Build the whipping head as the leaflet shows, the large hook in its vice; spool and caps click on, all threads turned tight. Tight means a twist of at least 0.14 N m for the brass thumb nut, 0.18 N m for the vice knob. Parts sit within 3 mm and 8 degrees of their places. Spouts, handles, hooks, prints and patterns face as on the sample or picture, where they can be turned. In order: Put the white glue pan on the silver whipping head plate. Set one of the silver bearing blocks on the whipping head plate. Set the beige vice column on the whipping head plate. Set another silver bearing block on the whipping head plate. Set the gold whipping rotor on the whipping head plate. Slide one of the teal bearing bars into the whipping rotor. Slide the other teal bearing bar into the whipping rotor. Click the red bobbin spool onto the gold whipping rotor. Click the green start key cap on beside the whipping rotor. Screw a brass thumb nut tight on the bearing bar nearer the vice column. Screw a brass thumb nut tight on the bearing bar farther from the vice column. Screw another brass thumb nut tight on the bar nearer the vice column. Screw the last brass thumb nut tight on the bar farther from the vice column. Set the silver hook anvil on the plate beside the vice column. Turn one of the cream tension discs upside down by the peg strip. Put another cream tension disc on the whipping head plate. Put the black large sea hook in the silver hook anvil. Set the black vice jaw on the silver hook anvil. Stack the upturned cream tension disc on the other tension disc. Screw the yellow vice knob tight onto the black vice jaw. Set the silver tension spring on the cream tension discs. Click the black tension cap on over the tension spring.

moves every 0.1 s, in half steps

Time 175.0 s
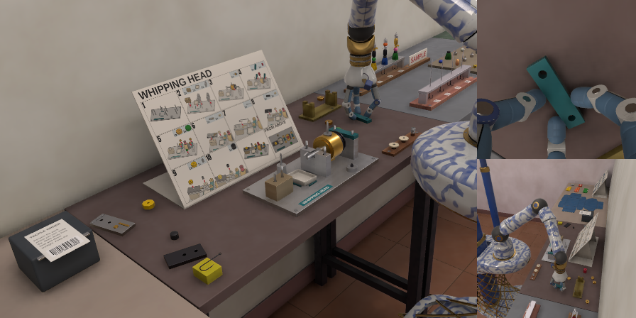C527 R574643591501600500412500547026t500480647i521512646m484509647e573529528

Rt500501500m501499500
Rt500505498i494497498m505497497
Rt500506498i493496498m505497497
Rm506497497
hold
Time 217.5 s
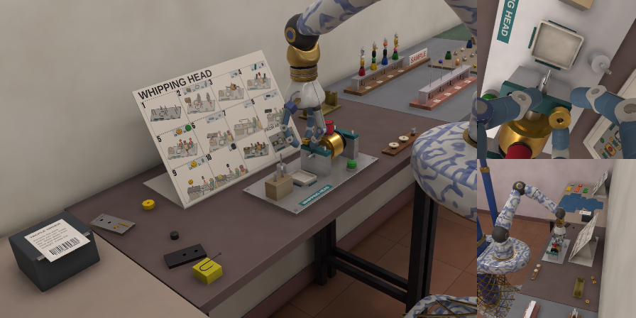C527 R527623509499600500441499581037t500476646i520512647m475520649e578523458

R506500456m506491497
R485502481m508493497
R471502506m503498499
R466502532m500500501e465522515
R466500544m500504501
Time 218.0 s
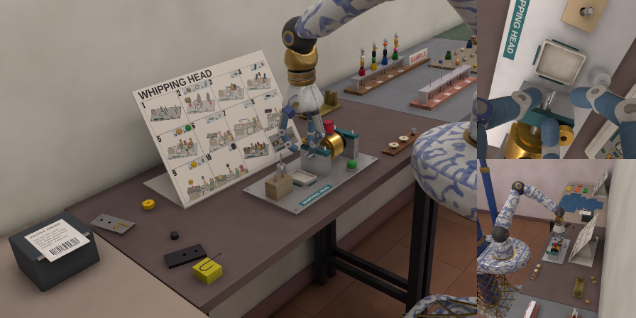C527 R524623506500600500441500581028t500476646i520512647m481502644e577525457

R475500551m497509503
R491502545m492515506
R514502525m487515507
R530500496m492509503
R536498471m500501500
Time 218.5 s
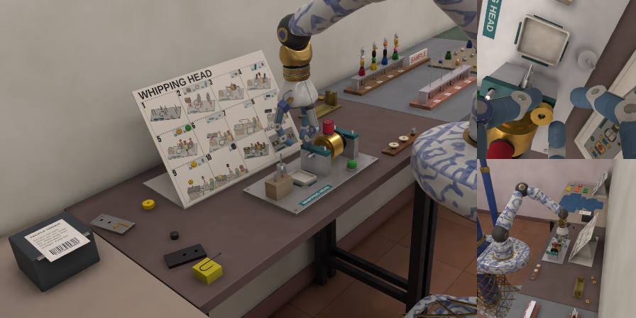C527 R523624513500600500441500581033t500476646i520512647m478514648e574525461

R533498457m502498499e534484468
R522500452m503494499e528494468
R504502457m506492498
R485502481m508494497
R471500508m502498499
